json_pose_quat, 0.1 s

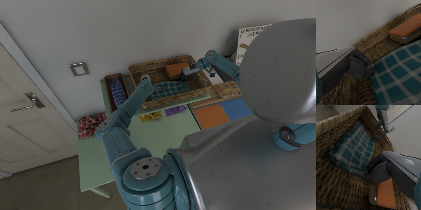R 594 -189 374, 17 -1 -99, 26 97 3, 13, tips 15 33 124, 21 60 124, 4 60 125. L 604 58 374, 20 -24 -95, -98 0 -21, 4, tips 15 -39 123, 21 -59 124, 4 -57 126. Base. Camera -12 260 1095, 53 -24 -81, -33 -94 6
{"right": {"position": [0.594, -0.189, 0.374], "rotation": [0.084, 0.130, 0.988, 0.004], "gripper": 0.013, "thumb": [0.015, 0.033, 0.124], "index": [0.021, 0.060, 0.124], "middle": [0.004, 0.060, 0.125]}, "left": {"position": [0.604, 0.058, 0.374], "rotation": [0.012, 0.689, -0.706, 0.161], "gripper": 0.004, "thumb": [0.015, -0.039, 0.123], "index": [0.021, -0.059, 0.124], "middle": [0.004, -0.057, 0.126]}, "base": [0.000, 0.000, 0.000]}

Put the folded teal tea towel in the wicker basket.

{"right": {"position": [0.594, -0.193, 0.374], "rotation": [0.083, 0.130, 0.988, 0.004], "gripper": 0.019, "thumb": [0.015, 0.031, 0.124], "index": [0.021, 0.063, 0.125], "middle": [0.004, 0.063, 0.125]}, "left": {"position": [0.603, 0.057, 0.374], "rotation": [0.013, 0.689, -0.706, 0.162], "gripper": 0.015, "thumb": [0.015, -0.032, 0.124], "index": [0.021, -0.062, 0.125], "middle": [0.004, -0.061, 0.125]}}
